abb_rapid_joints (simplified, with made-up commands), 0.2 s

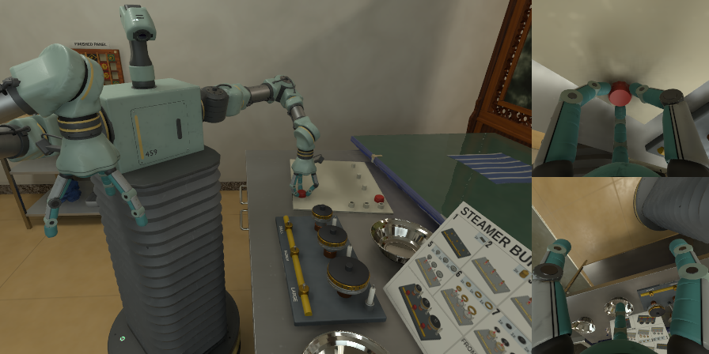R joints 108 56 -75 122 -119 140 108, 367 -264 317, 0 0 -100, 0 100 0, 142, tips 0 -82 147, 71 41 147, -71 41 147. L joints 73 98 -99 127 -127 80 31, 252 474 30, 0 0 -100, 93 38 0, 32, tips 0 23 146, 21 -12 147, -21 -12 147. Torso joints 351. Base. Camera 919 -395 641, -63 63 -45, 70 72 2
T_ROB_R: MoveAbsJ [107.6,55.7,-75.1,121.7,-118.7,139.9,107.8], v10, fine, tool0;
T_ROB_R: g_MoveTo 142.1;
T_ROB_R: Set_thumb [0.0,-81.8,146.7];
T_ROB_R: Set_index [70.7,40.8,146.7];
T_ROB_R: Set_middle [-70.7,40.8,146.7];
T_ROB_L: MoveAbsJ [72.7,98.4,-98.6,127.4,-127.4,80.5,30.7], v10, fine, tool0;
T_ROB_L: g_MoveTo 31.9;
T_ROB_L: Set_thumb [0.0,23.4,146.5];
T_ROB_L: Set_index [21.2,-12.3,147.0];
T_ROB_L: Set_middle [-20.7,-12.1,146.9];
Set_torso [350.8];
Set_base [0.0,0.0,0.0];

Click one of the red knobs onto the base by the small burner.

T_ROB_L: g_MoveTo 13.5;
T_ROB_L: Set_thumb [0.0,-1.6,131.8];
T_ROB_L: Set_index [-11.0,6.3,122.9];
T_ROB_L: Set_middle [11.4,6.5,123.2];
